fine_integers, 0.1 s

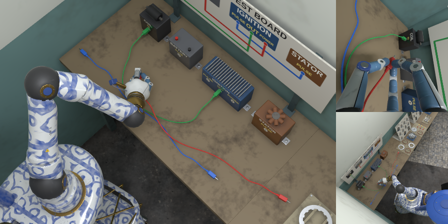R 550 -3 107, 72 45 -52, 68 -60 42, 7, tips 0 -15 146, 7 4 143, -8 9 146. Camera 6 -545 1550, 30 24 -92, 53 -85 -5
54987,-267,10748,-23428,-13913,-15231,732,0,-1512,14592,655,363,14261,-841,906,14563

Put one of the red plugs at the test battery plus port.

57258,-1532,10436,-25184,-12173,-15796,0,0,-990,14375,655,363,14361,-529,213,14247
